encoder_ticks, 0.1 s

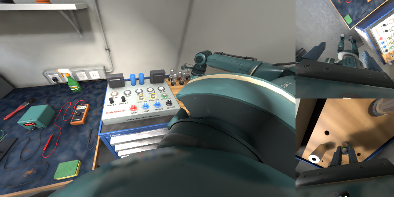R joints 92 121 -98 105 87 -84 -26, 190 -606 54, 0 0 -100, 19 -98 0, 19. L joints 162 21 -125 74 -28 110 -137, 360 142 490, 0 0 -100, 0 -100 0, 110. Torso joints 487. Base. Head -49 44. Camera 82 -62 458, 46 -54 -70, -76 -65 0
3090,3422,933,3241,3043,1095,1747,19,3892,2287,631,2894,1725,3298,493,110,487,0,0,2048,1486,2553

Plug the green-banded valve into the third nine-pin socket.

3092,3423,984,3259,3055,1044,1780,0,3892,2287,631,2894,1725,3298,493,110,487,0,0,2048,1487,2553
